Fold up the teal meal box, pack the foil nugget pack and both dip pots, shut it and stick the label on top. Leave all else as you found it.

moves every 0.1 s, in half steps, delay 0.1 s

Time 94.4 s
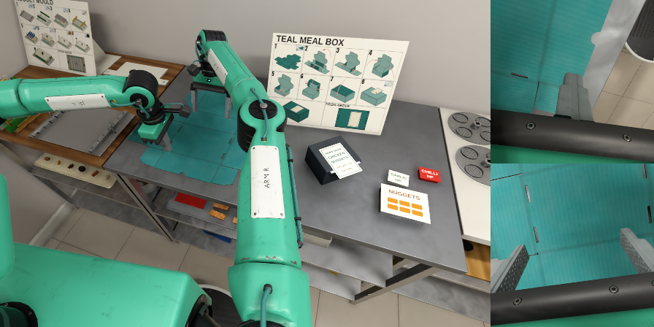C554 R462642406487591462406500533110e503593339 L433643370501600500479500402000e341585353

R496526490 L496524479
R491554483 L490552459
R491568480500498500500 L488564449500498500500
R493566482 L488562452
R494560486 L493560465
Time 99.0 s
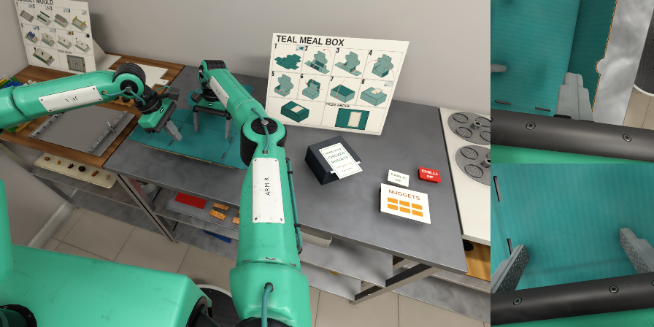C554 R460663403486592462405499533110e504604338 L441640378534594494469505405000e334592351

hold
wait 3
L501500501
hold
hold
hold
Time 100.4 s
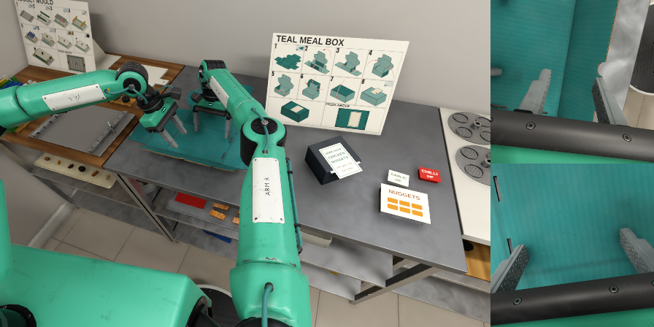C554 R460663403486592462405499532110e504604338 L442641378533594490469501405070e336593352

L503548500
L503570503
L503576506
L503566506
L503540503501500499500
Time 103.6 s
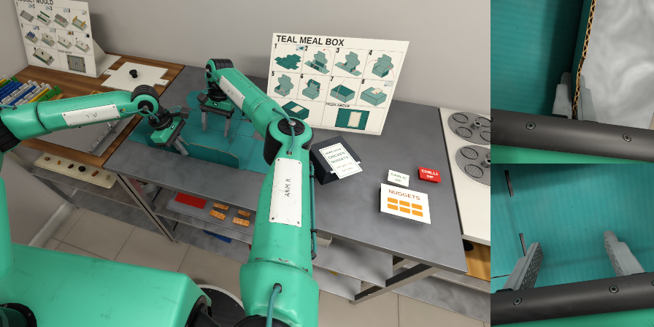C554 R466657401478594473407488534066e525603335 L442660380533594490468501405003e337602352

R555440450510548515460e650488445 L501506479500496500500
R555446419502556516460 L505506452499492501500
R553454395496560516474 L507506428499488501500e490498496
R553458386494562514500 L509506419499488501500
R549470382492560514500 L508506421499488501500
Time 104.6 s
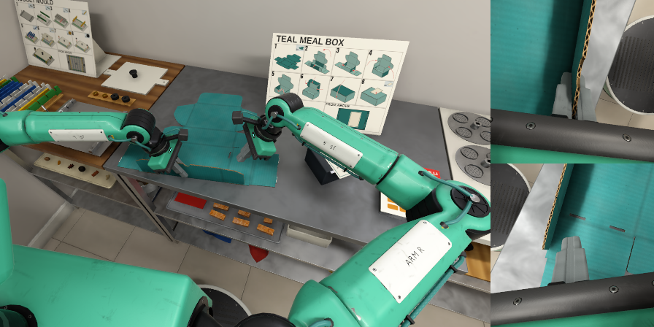C554 R488643352444583501485489598000e586604288 L445660357534594496483503402003e334601350

R485532427470548519500e529512439
R471564452477532514500e510530470
R477566492486516511500e496532499
R502538530 L500520492496500501500
R515508556499502501500
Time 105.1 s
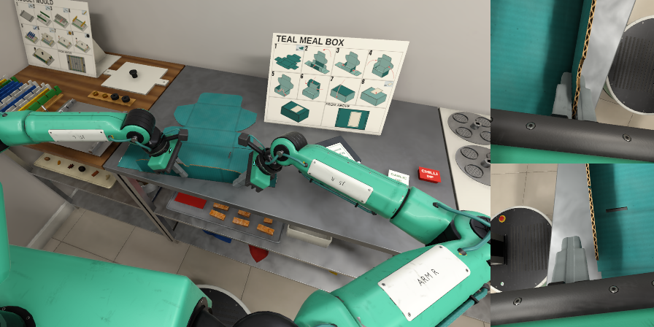C554 R485655345435576502511507599000e589609281 L445660357534594496483502401003e334601350

R506498568
R485498569
R464498562
R445498550
R432498532
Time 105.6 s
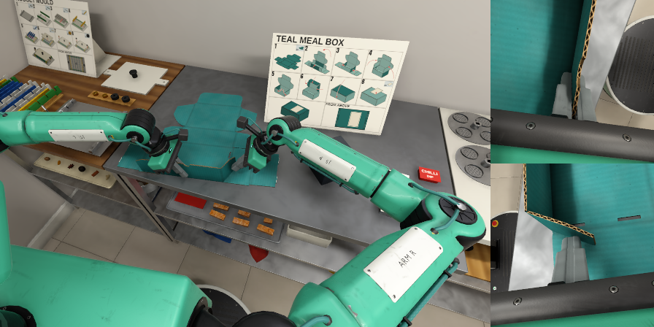C554 R479655361435576502511507599000e581611294 L445660357534594496483503401003e334601350

R431498510
R436498491
R445498476e483496523
R454500464
R469500466
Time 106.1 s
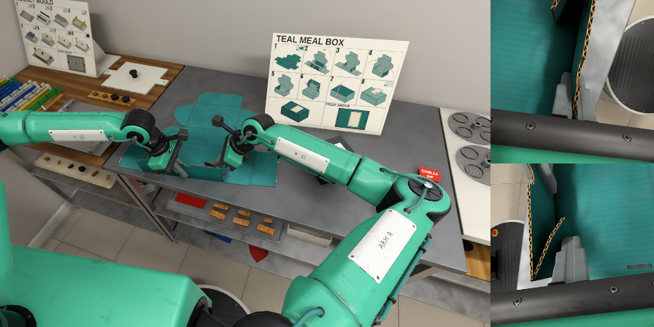C554 R464655358435576502512507599000e575611302 L445660357534594497483503401003e334601350

R484500479
R506490503
R531476531
R555456541
R562442528
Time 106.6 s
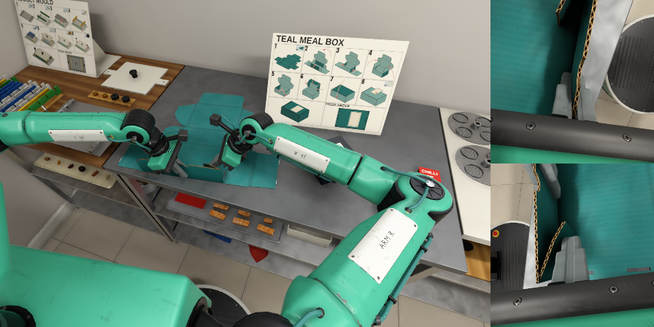C554 R469650361435576503512507599000e576609301 L445660357534594496482502402003e334601350

R564448526504498487500
R571476545510492465500
R574504562512486448500
R574520567511482446500
R571528565508478452500e464466543
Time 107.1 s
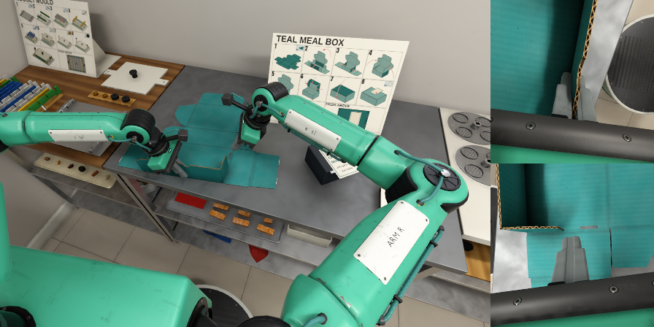C554 R487646374460592504503497600000e574599305 L445660357534594496482502402003e334601350

R568538562504476459500e462478541
R564548560501474462500e458486543
R560558556500474463500
R543554545500478466500
R516548521498488473500
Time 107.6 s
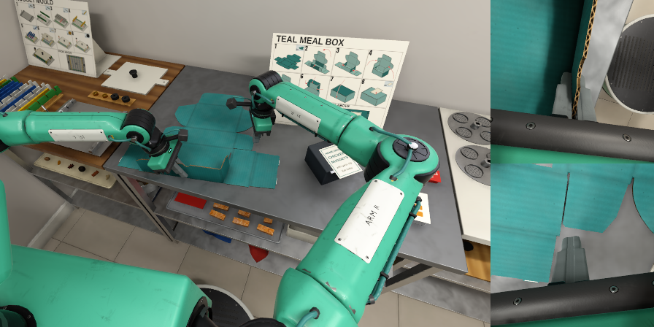C554 R501657388489599501482497598000e566595313 L445660357534594496482502402003e334601350

R497538506498498482500
R496530501500500492500
R500522500
hold
hold
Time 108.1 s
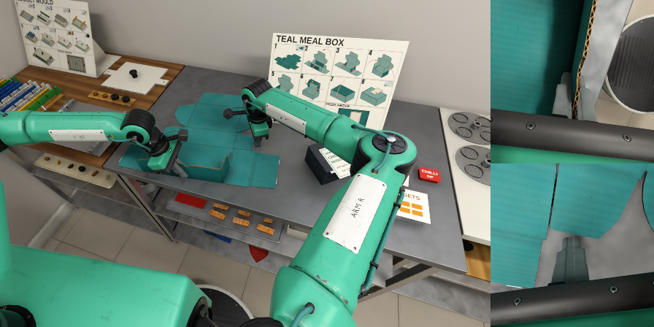C554 R502665389500600500479500598000e561597318 L445660357534594496482502402003e334601350

R500502497500504500500 L500522494
R500500497500506500500 L500524494
R493500499 L500526494
R484500502
R484500502
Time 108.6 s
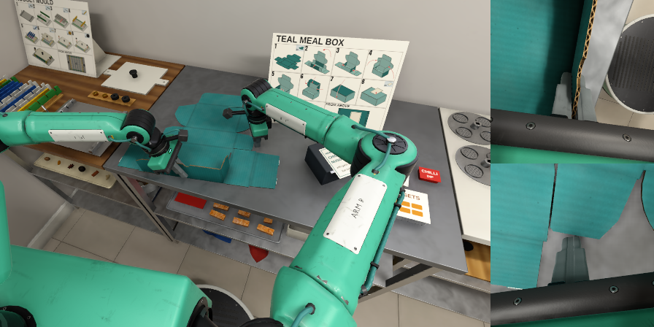C554 R501665389500600500482500598000e561597318 L445660357534594496482502402003e334601350

hold
R493496499
R493494499
R493488499
R490484499
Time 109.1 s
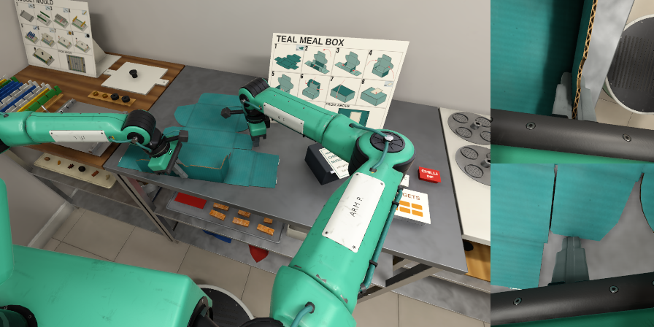C554 R500664390500600500482500598000e560597319 L445660357534594496482502402003e334602350

R489480500
R487480499
R486478500
R484478502
R482480502501500507500
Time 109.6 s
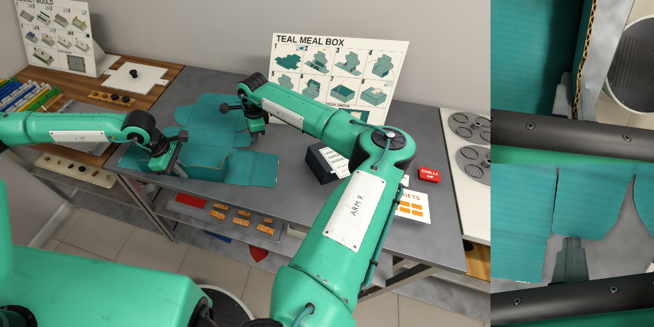C554 R499659390501600500482500598000e559595319 L445660357534594496483502401003e334602350

R479484502502502516500
R475490500504510532500
R472494500506518545500
R469496500505524552500
R463494503502528549500
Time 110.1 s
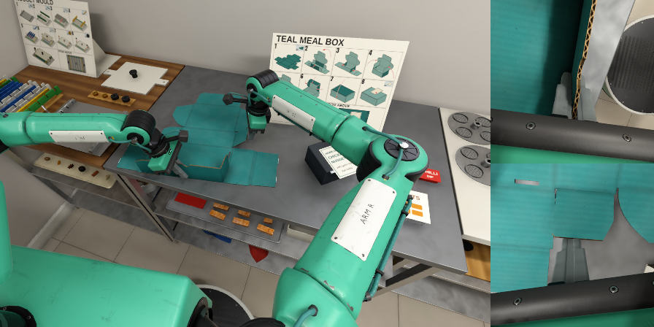C554 R493655390472596505495493600000e565600314 L445660357534594496483502401003e334602350

R462486510495536534500
R458480514487540516500
R445486516489526494500
R436500513493510479500
R438520512494502475500e428474556
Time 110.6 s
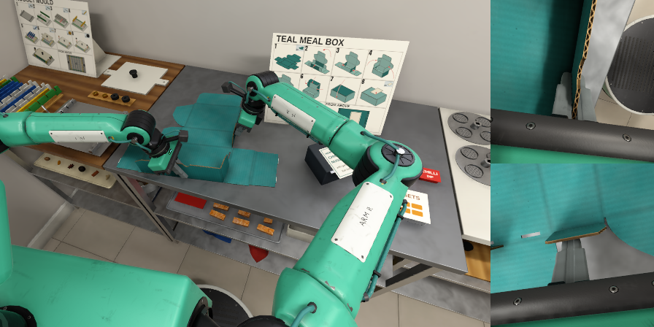C554 R481653394466594507520500598000e560600318 L445660357534594496483502401003e334602350

R445534510494500477500e431486547
R462544507497500480500
R475546506497500483500
R490530501498500487500
R500506500500500497500
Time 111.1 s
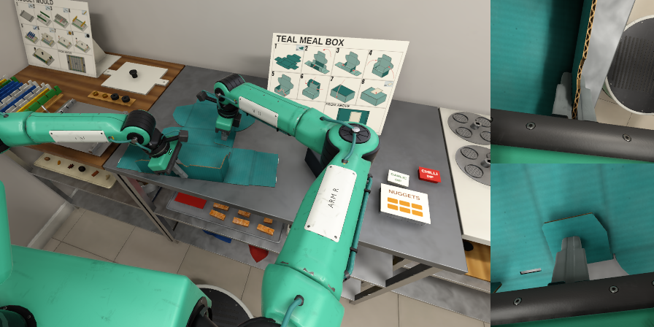C554 R472662395482598503520500598000e547599326 L445660357534594496483502401003e334602350

R513472496501500504500
R530442493501500507500
R548430491
R556440488497500503500
R548442491483498497500
